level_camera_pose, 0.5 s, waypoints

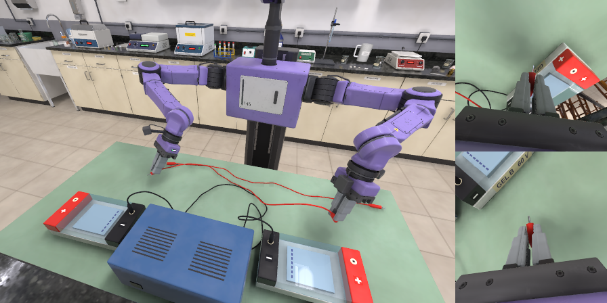R -261 504 569, -47 81 -35, -61 0 80, 11. L 304 469 349, -24 94 -24, 26 -17 -95, 11. Base. Camera 583, 0 59 80, 100 -1 0
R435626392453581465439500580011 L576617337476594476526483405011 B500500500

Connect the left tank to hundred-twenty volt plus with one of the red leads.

R460627373470581450414500551000 L583613318445575464548494413000
